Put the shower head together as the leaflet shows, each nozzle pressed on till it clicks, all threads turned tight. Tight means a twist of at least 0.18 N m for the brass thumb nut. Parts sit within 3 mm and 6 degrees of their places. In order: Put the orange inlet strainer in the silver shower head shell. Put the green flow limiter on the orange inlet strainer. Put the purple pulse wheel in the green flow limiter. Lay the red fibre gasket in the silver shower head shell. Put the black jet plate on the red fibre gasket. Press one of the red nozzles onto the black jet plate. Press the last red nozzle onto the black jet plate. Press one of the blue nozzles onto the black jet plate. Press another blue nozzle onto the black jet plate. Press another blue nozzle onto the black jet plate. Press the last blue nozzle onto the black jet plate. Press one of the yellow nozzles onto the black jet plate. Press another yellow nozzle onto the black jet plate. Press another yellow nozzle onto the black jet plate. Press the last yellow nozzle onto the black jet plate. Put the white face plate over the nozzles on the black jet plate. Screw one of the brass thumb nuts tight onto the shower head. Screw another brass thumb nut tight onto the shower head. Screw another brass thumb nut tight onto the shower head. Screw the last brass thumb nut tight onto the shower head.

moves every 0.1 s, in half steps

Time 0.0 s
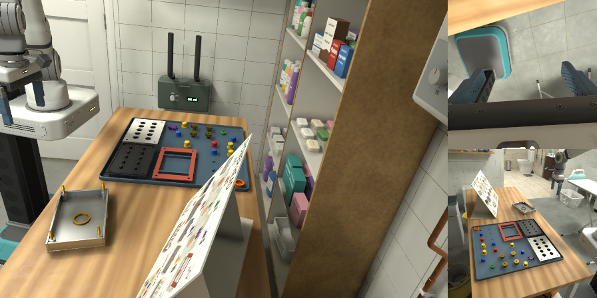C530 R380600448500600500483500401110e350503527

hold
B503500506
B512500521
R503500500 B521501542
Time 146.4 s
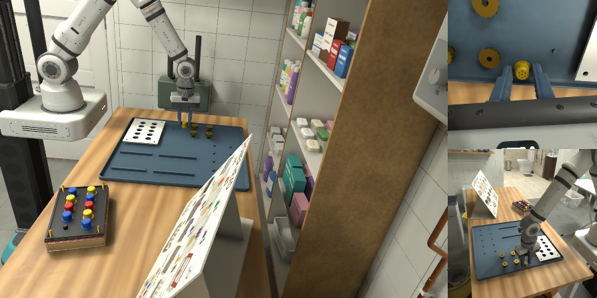C530 R474650554500600500401500484029e415519553

hold
hold
hold
R500500500500500500481
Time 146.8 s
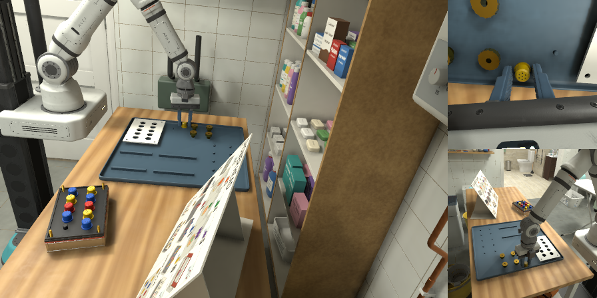C530 R474651554501600500401501484029e416520553

hold
hold
hold
hold
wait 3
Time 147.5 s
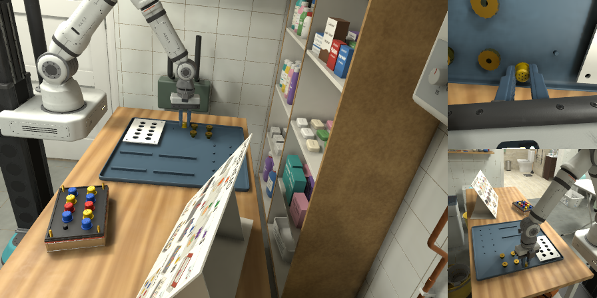C530 R474651554501600500401501484019e416520553

R494472485
R488446466
R479438438
R474448416501498502500
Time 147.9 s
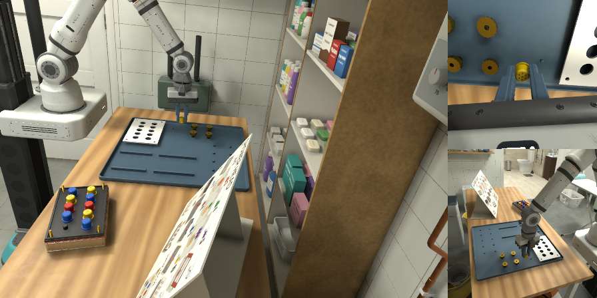C530 R471641545501600500401501483019e409515549

R471462404
R467470399
R466476398
R467478397497498499500
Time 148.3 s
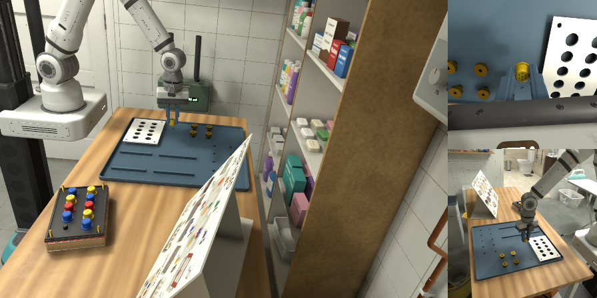C530 R464635524500600501402501483019e401511541

R467482397
R466484398498498501500
R467488397
R467490397500498500500
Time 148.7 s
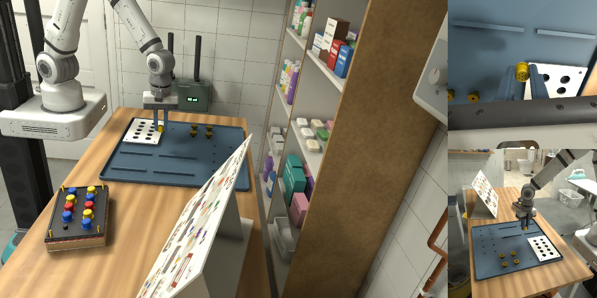C530 R457632502500600500402500481019e396510533

R467490397
R467490397498498501500
R467492397
R467494397
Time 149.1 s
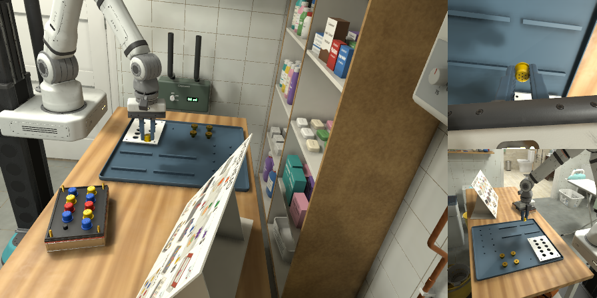C530 R450630480500600500402500480019e394511524

R466496395
R466496395499498498500
R467496397
R467496397498498501500
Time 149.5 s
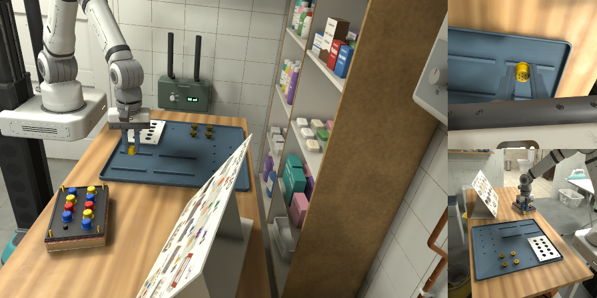C530 R444629458501600500402501479019e392514513

R467498397
R467500397498498501500
R467500397
R467500397
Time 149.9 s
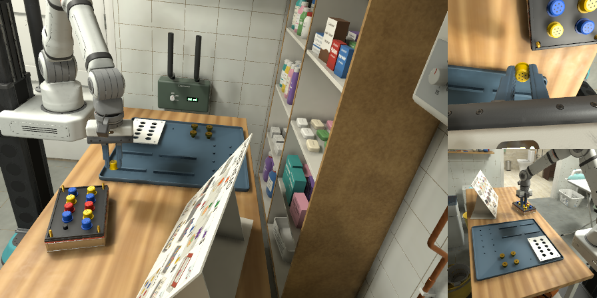C530 R437629436500600500403500478019e391520502

R466502395500498500500
R466504395
R467504397
R467504397497498499500
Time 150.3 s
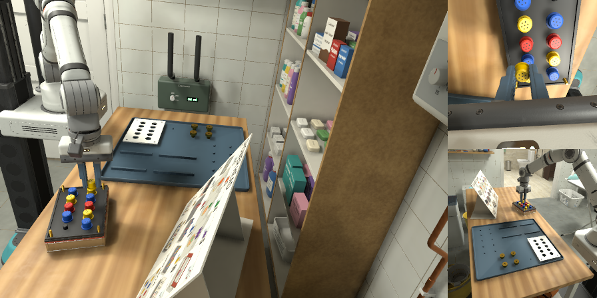C530 R430630414501600501403501477019e390529489

R467506399
R469508403
R474512416
R480514436500498500500
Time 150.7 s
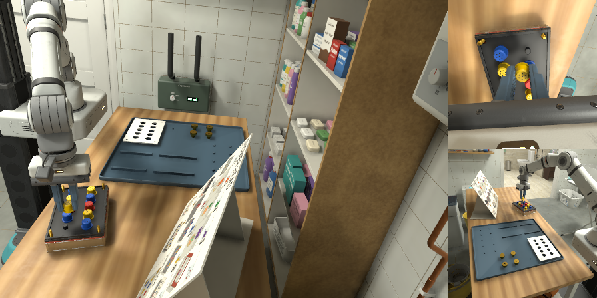C530 R424632395501600500403501476019e388541477

R487510464
hold
hold
hold
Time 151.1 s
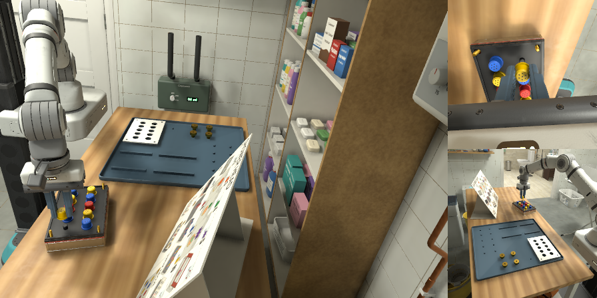C530 R423633392501600500403501475019e388545473

R503512501
R503526501
R503530501
R500524500
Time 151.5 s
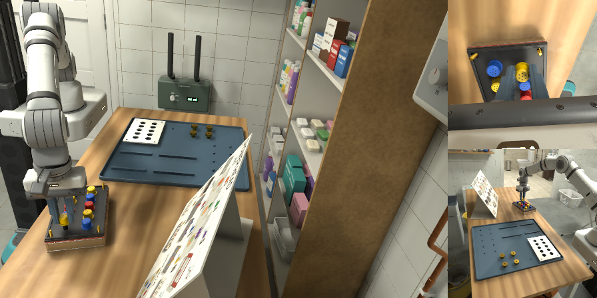C530 R423637392501600500403501475019e388547473

R498520501
R500522500
R500524500
R501528502
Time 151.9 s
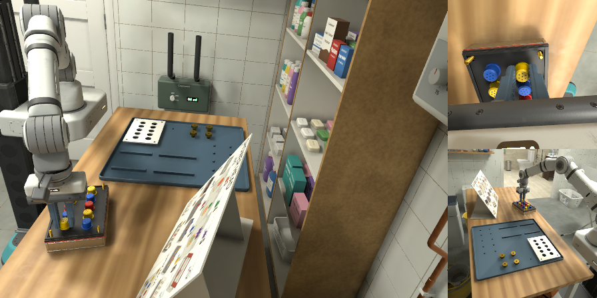C530 R423641392501600500403501475019e389548472

R501532502
R501534502
R500534500501500502500
R500526500
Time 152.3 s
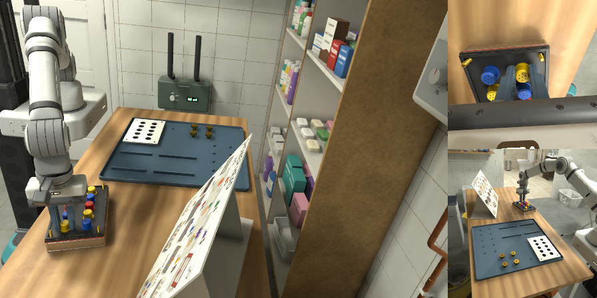C530 R423642392501600499403501475019e389549471

R501510502
R501500502
R501498502
hold
hold
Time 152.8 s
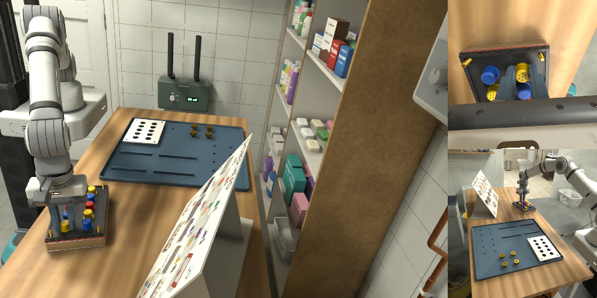C530 R423642392501600499403500475019e389548472

R500498500
R500498500500500500510
hold
hold
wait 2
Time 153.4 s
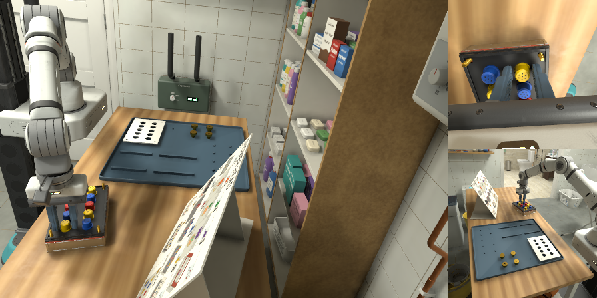C530 R423642392501600499403500475029e389548472

hold
R496468505500500500507
R494442515
R491442549500504500500
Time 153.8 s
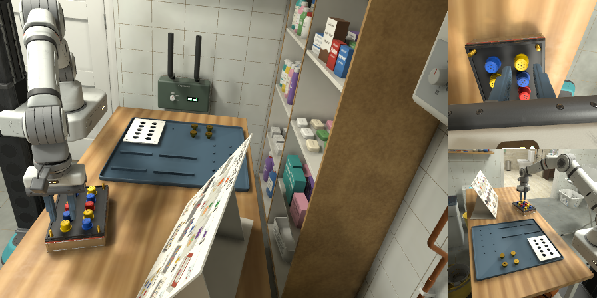C530 R422635394501600499403501475035e388545474

R492466585
R497478605500504500500
R502484609500506500500
R503490608503506501500
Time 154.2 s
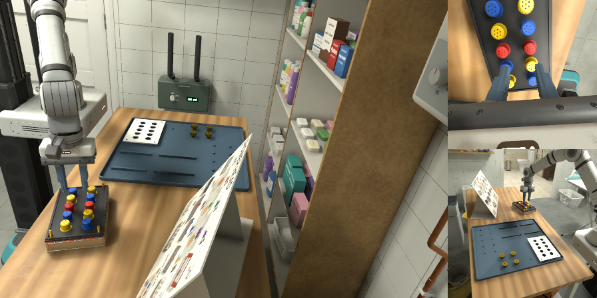C530 R422630416501600499402500479036e386528488

R507494606503506501500
R508494608502506499500
R508494608500506500500
R510496607501506502500
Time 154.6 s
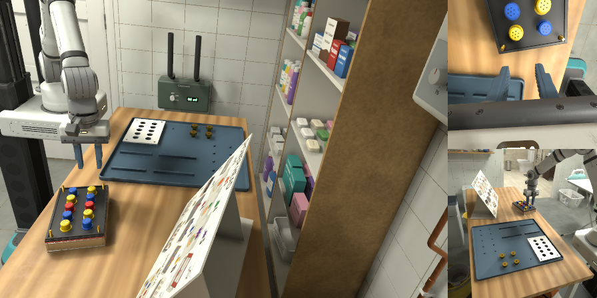C530 R423629439500600499401500484036e384517502

R511498606
R511498606502504499500
R510498609502506499500
R512500608502506499500
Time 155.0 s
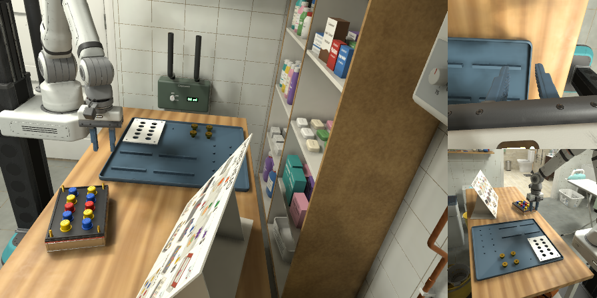C530 R425629462500600499401500487036e382510515

R514502607500506500500
R514502607500506500500
R514502607503506501500
R516504606503504501500
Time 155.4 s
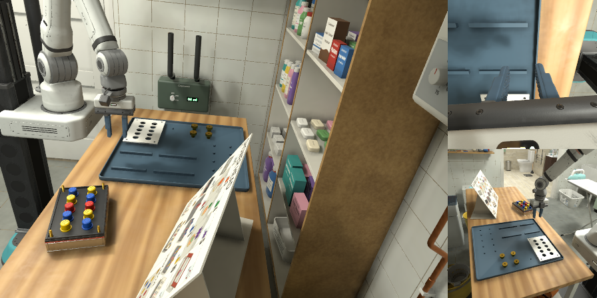C530 R428630484500600499400500492036e380505527

R516506606502504499500
R516508606500506500500
R517508605500506500500
R520510606502506499500
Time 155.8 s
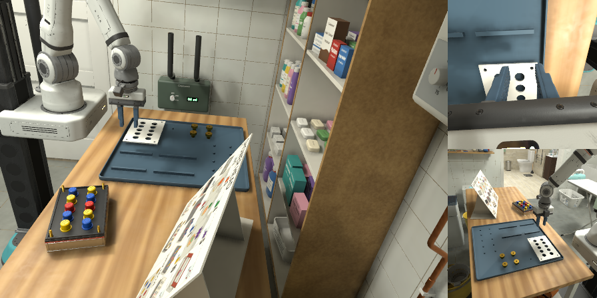C530 R432631507500600499400500496036e379503537

R520512606502506499500
R523516602503504501500
R528522595503504501500
R529530576502504499500
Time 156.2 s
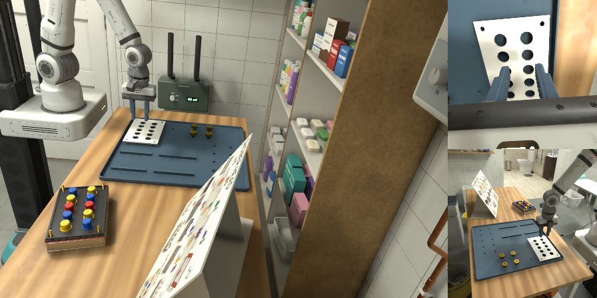C530 R437635527500600499400500499036e381503543

R525532553502504499500
R517520527
hold
hold
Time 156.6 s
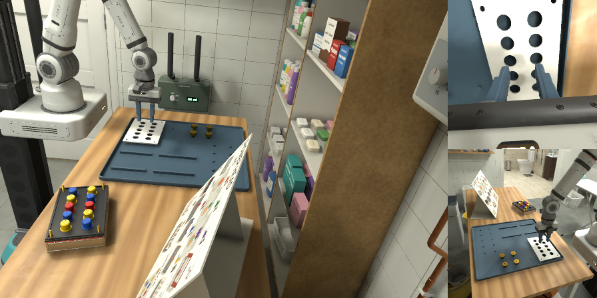C530 R439639532500600500400500501036e387505544

hold
R500524500
R498546501500498500500
R498548501
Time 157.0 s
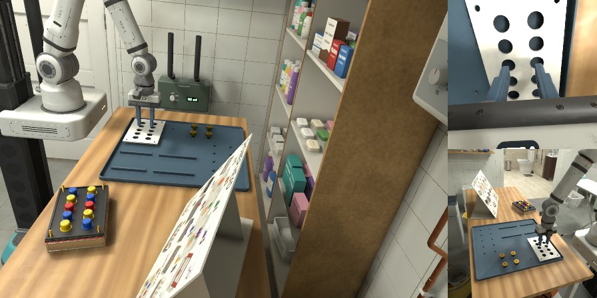C530 R439645532500600500400500500036e391506543

R500534500
R499522498
R500514500
R500506500
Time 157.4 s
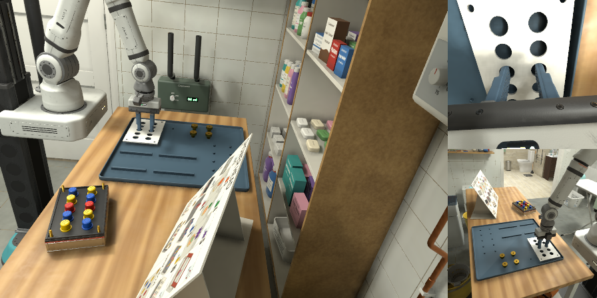C530 R439649532500600500400500500036e396509542

hold
hold
R500500500500500500484
hold
hold
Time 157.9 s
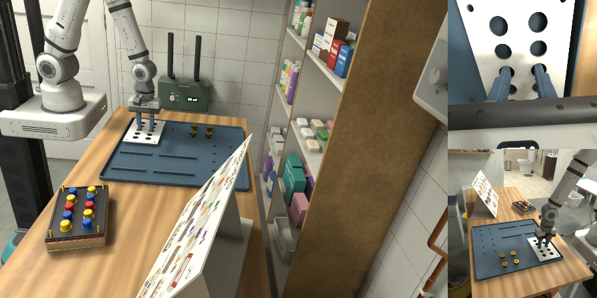C530 R439650532500600500400500500029e397509542

hold
hold
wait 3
R499466498
R498436488
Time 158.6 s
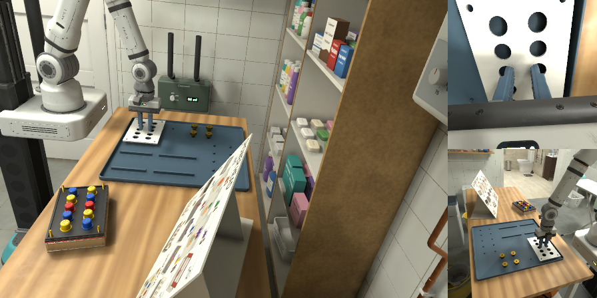C530 R439647532500600500400500500023e394508542

R491436452500498500500
R491456414500496500500
R490474393500494500500
R487482390498494501500
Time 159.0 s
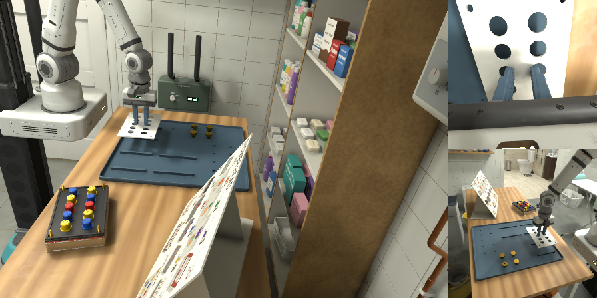C530 R438637517500600501400500497023e385505539

R484486390498494501500
R487488386498492501500
R487490386498492501500
R486490389498494501500
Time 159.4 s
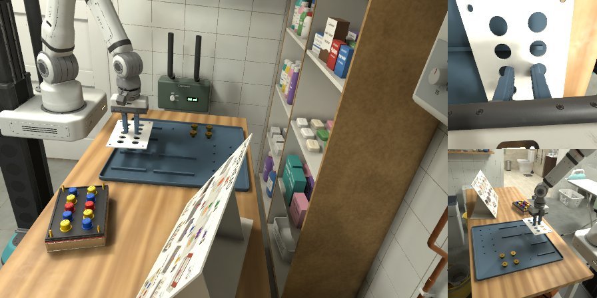C530 R435634494500600500400500492023e384506530

R486492389498494501500
R487494386498494501500
R487496386500494500500
R488496388500494500500
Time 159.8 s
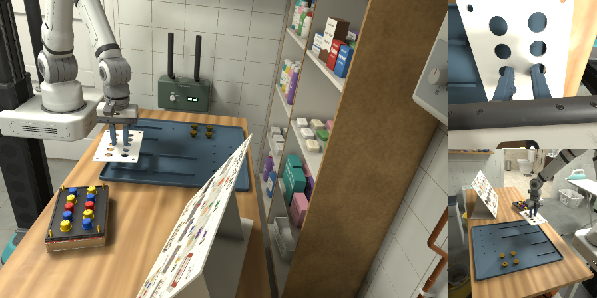C530 R432633470500600501401500488023e386510519

R488496388498494501500
R486496389498492501500
R486496389498492501500
R486498389498494501500
